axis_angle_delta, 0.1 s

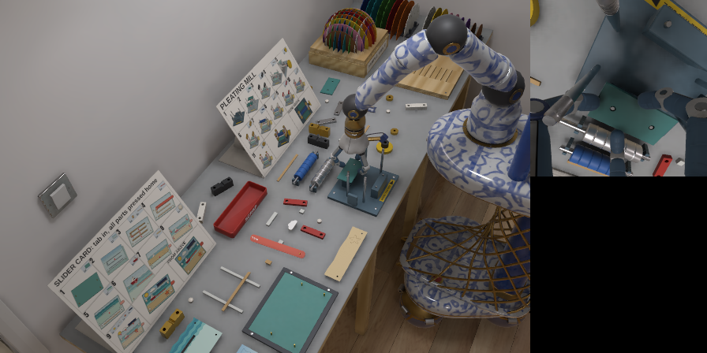R 400 251 63, 0 -3 -100, -2 100 -3, 50, tips 0 -32 138, 30 15 138, -30 15 138. Base. Camera -68 1325 1290, 42 -54 -73, -84 -53 -9

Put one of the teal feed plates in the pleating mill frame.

position: 0.0 0.0 0.0; gripper: 5.7; thumb: 0.0 -0.6 0.6; index: 0.4 0.4 0.6; middle: -0.3 0.4 0.6
base: 0.0 0.0 0.0
